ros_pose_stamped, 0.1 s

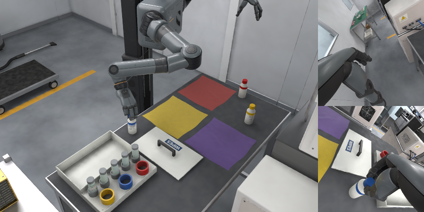R 132 -537 113, 1 0 -100, 77 -64 1, 19, tips 17 29 123, 25 65 125, 6 63 125, -13 40 59. L 478 267 360, -1 -1 -100, -100 0 1, 96, tips 17 13 122, 29 -106 123, 6 -107 125, -18 -107 121. Base. Camera 700 -1469 1039, -32 71 -63, 91 41 0
right_pose: {position: {x: 0.1317, y: -0.5371, z: 0.1128}, orientation: {x: 0.905, y: 0.425, z: 0.003, w: 0.002}}
right_gripper: {position: 0.0187}
right_thumb: {thumb_x: 0.0168, thumb_y: 0.0286, thumb_z: 0.1229}
right_index: {index_x: 0.0251, index_y: 0.0647, index_z: 0.1245}
right_middle: {middle_x: 0.0056, middle_y: 0.0629, middle_z: 0.1245}
right_ring: {ring_x: -0.0133, ring_y: 0.0402, ring_z: 0.0586}
left_pose: {position: {x: 0.4782, y: 0.2666, z: 0.3596}, orientation: {x: 0.706, y: -0.708, z: -0.001, w: 0.004}}
left_gripper: {position: 0.0960}
left_thumb: {thumb_x: 0.0169, thumb_y: 0.0127, thumb_z: 0.1220}
left_index: {index_x: 0.0291, index_y: -0.1060, index_z: 0.1235}
left_middle: {middle_x: 0.0056, middle_y: -0.1070, middle_z: 0.1246}
left_ring: {ring_x: -0.0180, ring_y: -0.1070, ring_z: 0.1210}
base: {forward: 0.0000, left: 0.0000, turn_left: 0.000}

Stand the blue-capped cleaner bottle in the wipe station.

right_pose: {position: {x: 0.1318, y: -0.5371, z: 0.1207}, orientation: {x: 0.905, y: 0.425, z: 0.003, w: 0.002}}
right_gripper: {position: 0.0043}
right_thumb: {thumb_x: 0.0177, thumb_y: 0.0421, thumb_z: 0.1196}
right_index: {index_x: 0.0242, index_y: 0.0570, index_z: 0.1225}
right_middle: {middle_x: 0.0056, middle_y: 0.0552, middle_z: 0.1216}
right_ring: {ring_x: -0.0133, ring_y: 0.0412, ring_z: 0.0576}
left_pose: {position: {x: 0.4783, y: 0.2667, z: 0.3595}, orientation: {x: 0.706, y: -0.708, z: -0.001, w: 0.005}}
